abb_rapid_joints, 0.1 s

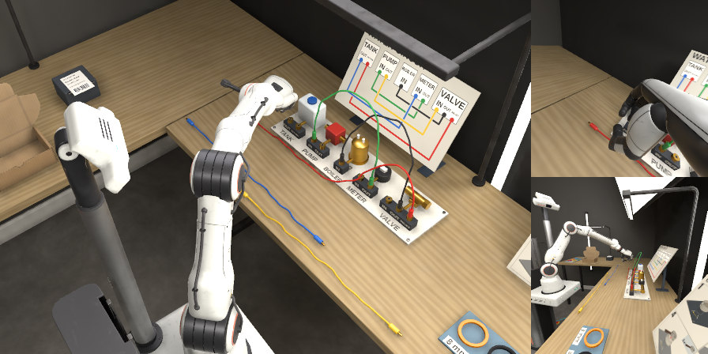R joints -44 24 90 -16 19 33, 601 550 117, 3 36 -93, 93 33 16, 9, tips 25 45 155, 25 89 156, 9 62 105, -14 57 93, -30 55 85. Torso joints 429. Base. Camera -172 -608 1373, 36 55 -75, 81 -58 -3
MoveAbsJ [-43.6,24.4,89.5,-15.8,19.4,33.1], vmax, fine, tool0;
g_MoveTo 8.8;
Set_thumb [24.5,45.2,154.6];
Set_index [24.7,89.0,156.4];
Set_middle [9.2,61.5,104.7];
Set_ring [-14.1,57.1,93.4];
Set_little [-30.2,55.2,84.7];
Set_torso [429.0];
Set_base [0.0,0.0,0.0];

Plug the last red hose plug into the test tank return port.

MoveAbsJ [-44.9,31.2,83.4,-13.6,22.9,38.3], vmax, fine, tool0;
g_MoveTo 9.1;
Set_index [24.7,88.6,156.2];
Set_middle [9.2,61.7,105.0];
Set_ring [-14.2,57.1,93.5];
Set_little [-29.8,55.3,84.6];
